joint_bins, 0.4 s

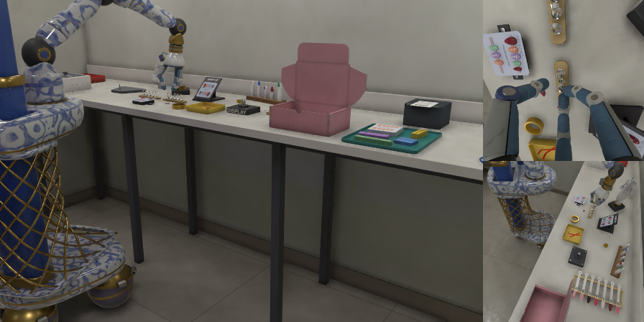R joints 33 45 -12 76 11 67 11, 468 -333 858, -7 12 -99, 53 -84 -14, 18, tips 0 -34 147, 7 5 147, -7 5 147. Torso joints 469. Base. Camera -1387 -1100 1153, 92 23 -30, 24 -97 -1

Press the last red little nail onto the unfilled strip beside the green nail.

128 131 127 123 129 130 132 31 128 128 128 128 128 128 128 128 128 128 128 128 128
